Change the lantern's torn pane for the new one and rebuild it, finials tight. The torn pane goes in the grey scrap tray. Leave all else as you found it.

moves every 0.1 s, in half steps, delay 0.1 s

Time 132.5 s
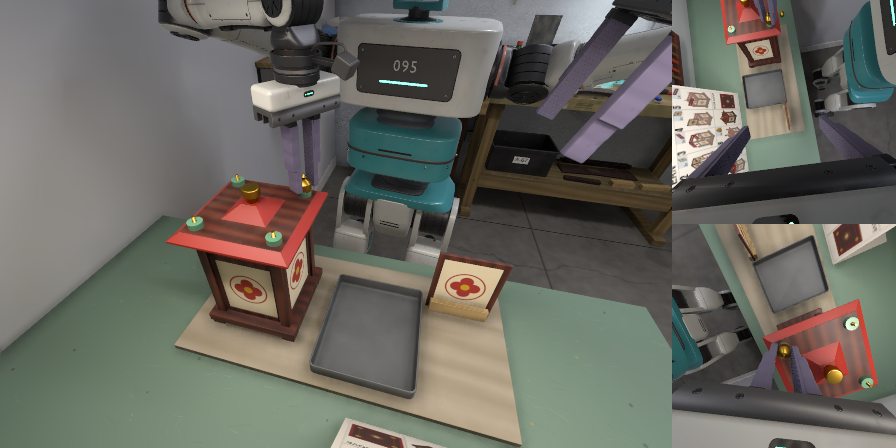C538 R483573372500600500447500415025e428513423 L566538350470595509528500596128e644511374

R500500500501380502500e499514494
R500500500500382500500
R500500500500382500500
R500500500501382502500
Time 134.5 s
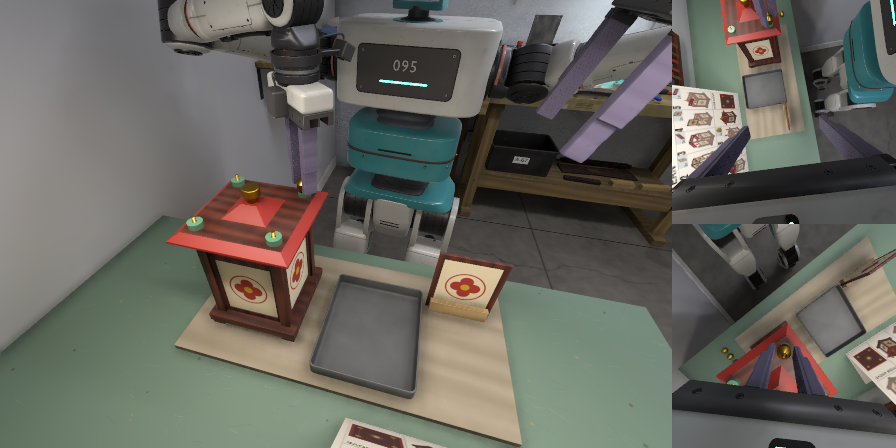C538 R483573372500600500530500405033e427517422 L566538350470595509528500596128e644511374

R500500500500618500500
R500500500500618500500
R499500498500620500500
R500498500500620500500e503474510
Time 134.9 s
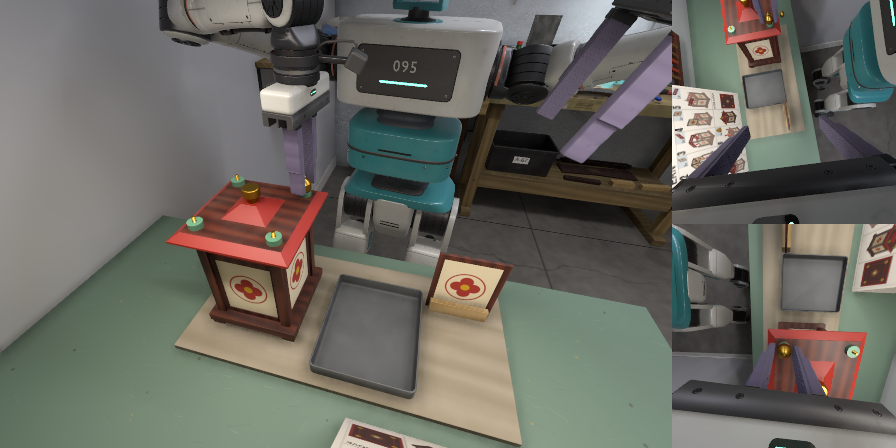C538 R483573372500600500444500417033e428513423 L566538350470595509528500596128e644511374

R500500500500618500500
R500500500498618501500
R500500500498618501500
R500498500497618499500e506474510
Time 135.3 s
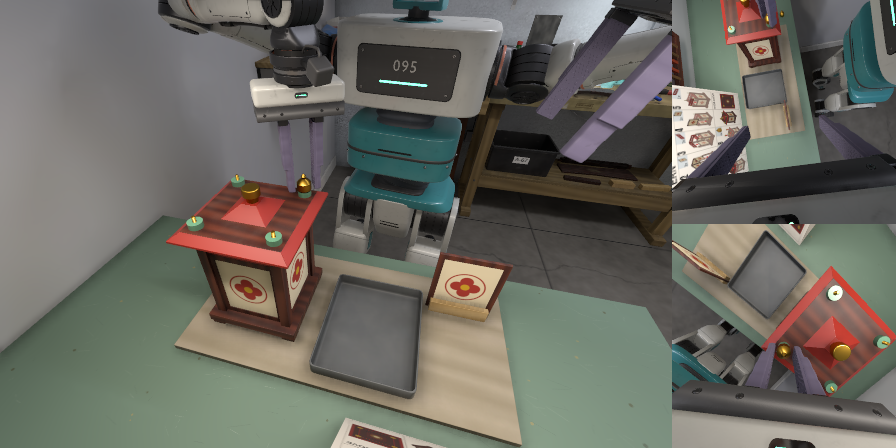C538 R483573372500600500400500491033e429508425 L566538350470595509528500596128e644511374

R500500500500618500500
R500500500500618500500
R500500500500618500500
R500500500500620500500e512472512
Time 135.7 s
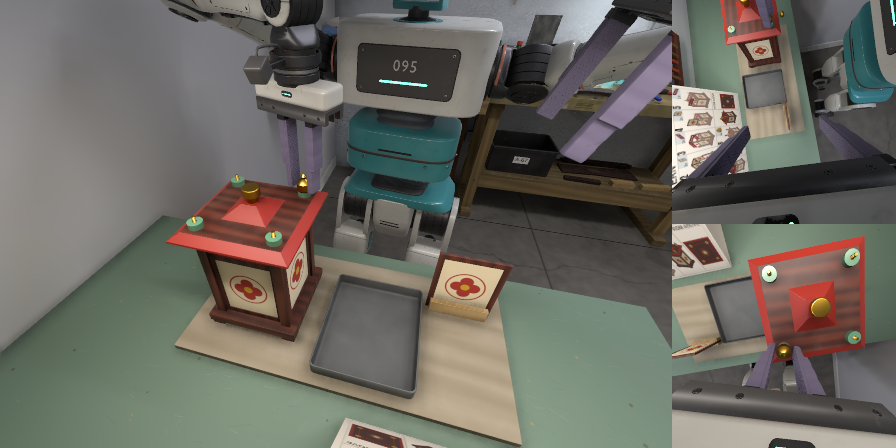C538 R482573372500600500431500572033e431503427 L566538350470595509528500596128e644511374

R500500500500620500500
R500498500500618500500
R500500500500612500486
R500500500500580500500
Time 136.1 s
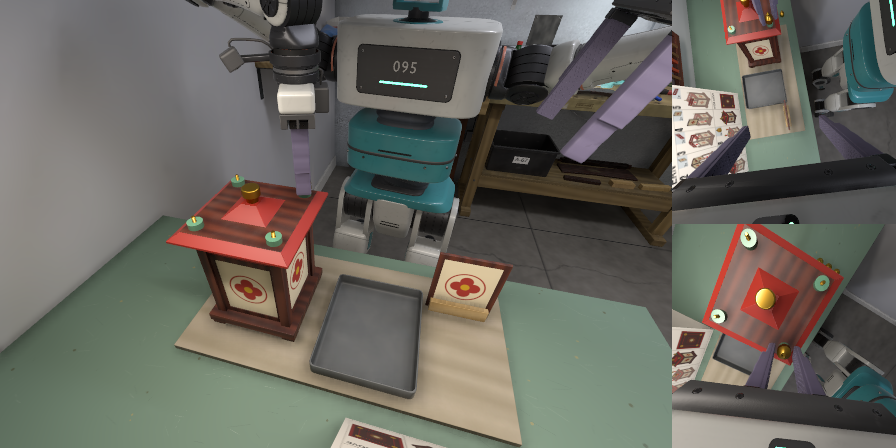C538 R483573372500600500511500599033e434497429 L566538350470595509528500596128e644511374

R500500500500544500500
R500500500500518500500
hold
hold
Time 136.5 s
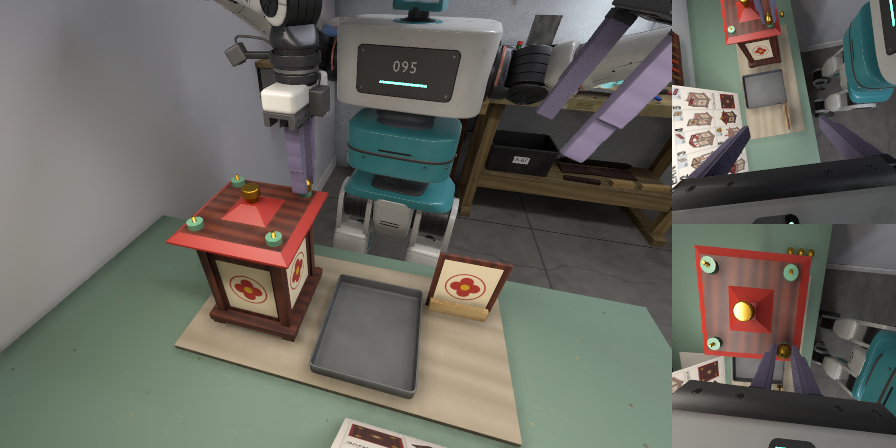C538 R483573372500600500531500595025e434496429 L566538350470595509528500596128e644511374

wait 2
R500500500500466500500
R500500500500430500500
R500500500500406500500e490516495
R500500500500390500500
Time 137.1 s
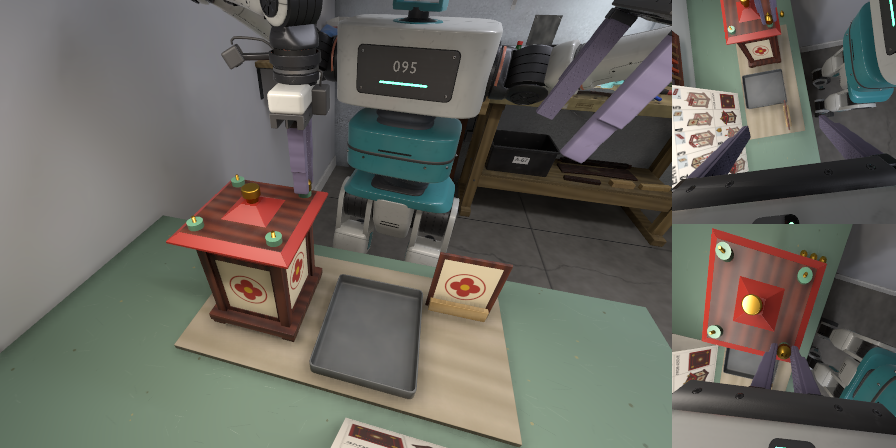C538 R483573372500600500497500600025e433499428 L566538350470595509528500596128e644511374

R500500500500382500500
R500500500500382500500
R500500500500382500500
R500500500500382500500e491520494
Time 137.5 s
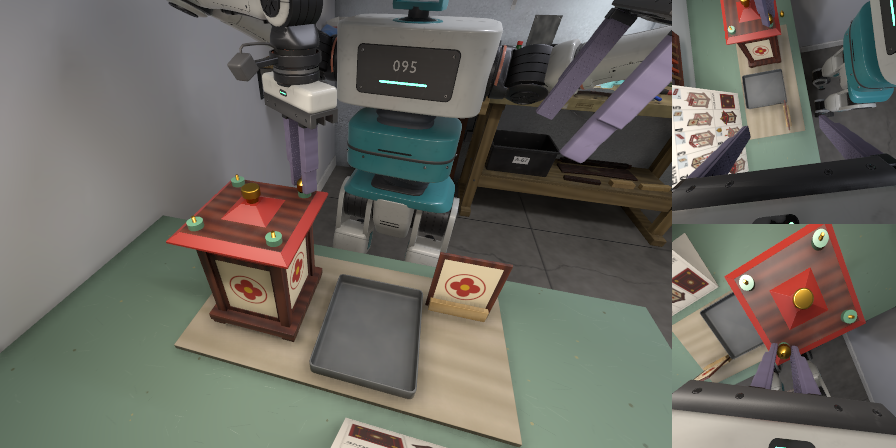C538 R483573372500600500421500562025e430505426 L566538350470595509528500596128e644511374

R500500500500382500500
R500500500500380500500
R500500500500380500500
R500500500500382500500
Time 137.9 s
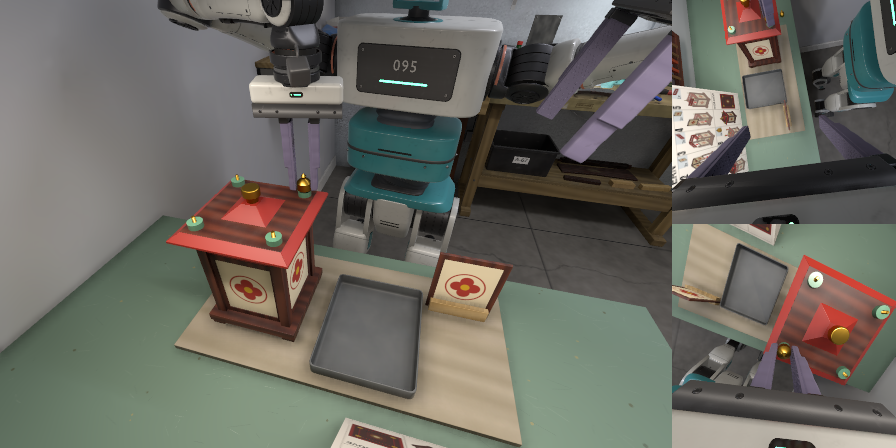C538 R483572372500600500401500488025e429508425 L566538350470595509528500596128e644511374

R500500500500382500500e497516495
R500500500500382500500
R498500501500380500500
R498500501500380500500
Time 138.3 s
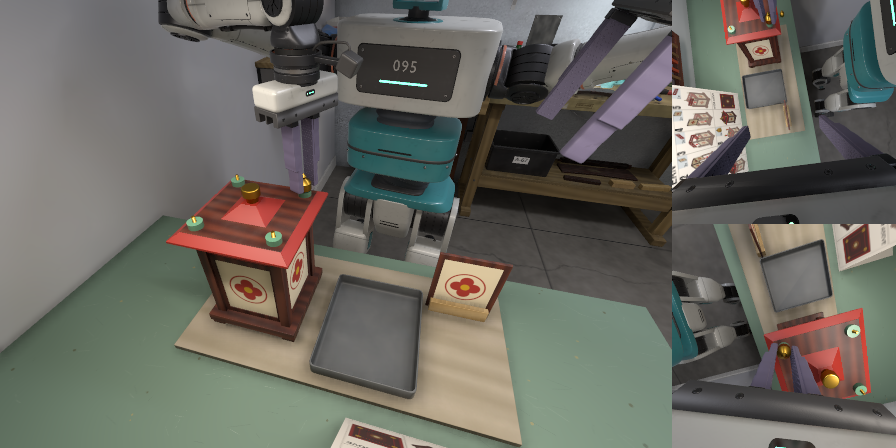C538 R483572372500600500457500410025e428514423 L566538350470595509528500596128e644511374

R500500500501382502500
R500500500501382502500e500514493
R500500500500382500500
R500500500500382500500
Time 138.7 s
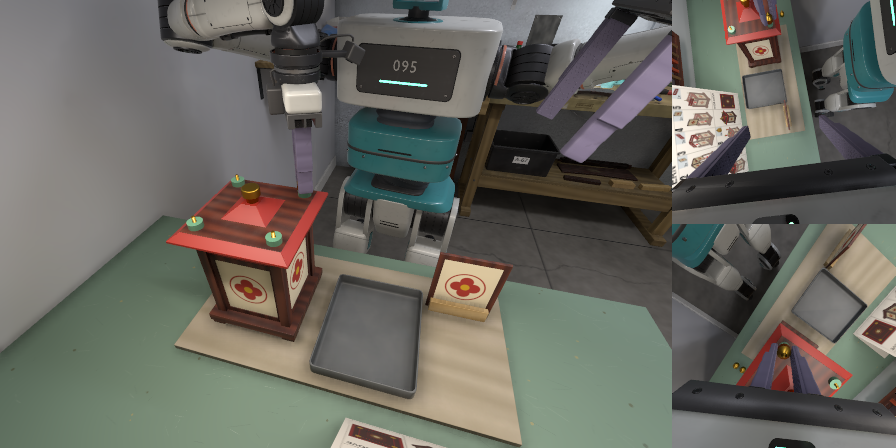C538 R483572372500600500543500410025e427518422 L566538350470595509528500596128e644511374

R500500500500380500500
R500500500500380500500e501512495
R500500500501382502500
R500500500501388502510
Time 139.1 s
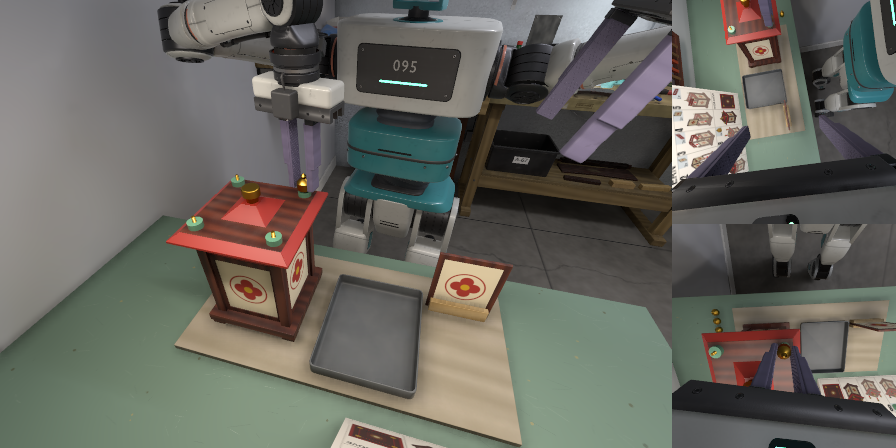C538 R483572372500600500597500477025e427522420 L566538350470595509528500596128e644511374

R500500500500420500508
R500500500500462500500
R500500500500514500500
R500500500500560500500
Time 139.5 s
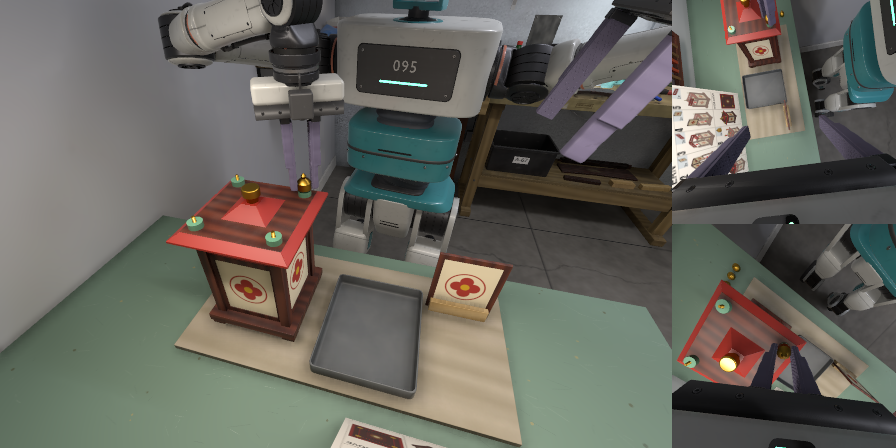C538 R483572372500600500597500523033e427523420 L566538350470595509528500596128e644511374

R500500500500594500500e502484503
R500500500500610500500
R500500500500616500500
R500500500500620500500e501480506
